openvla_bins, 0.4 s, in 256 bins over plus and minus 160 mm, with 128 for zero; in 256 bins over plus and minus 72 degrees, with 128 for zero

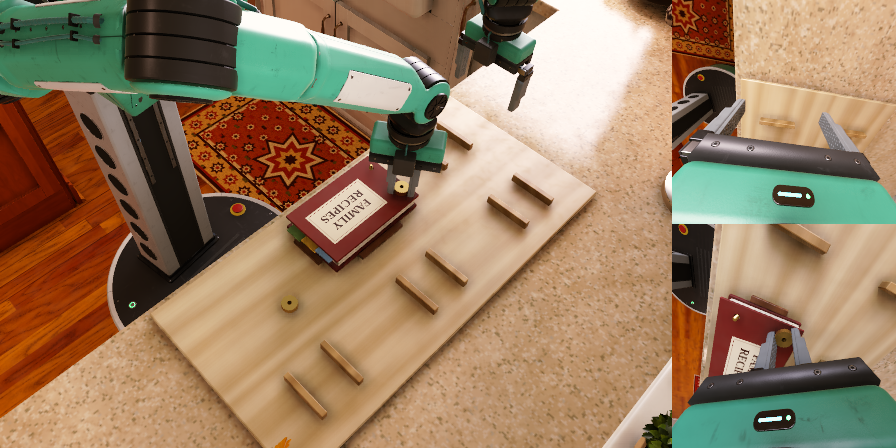R 109 -62 997, -1 58 81, 98 18 -12, 22. L 271 -246 1081, 0 58 81, 69 59 -43, 110. Base. Camera 1751, 0 -58 -82

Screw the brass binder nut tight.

128 128 128 128 125 124 87 128 128 128 128 128 128 255 128 128 128
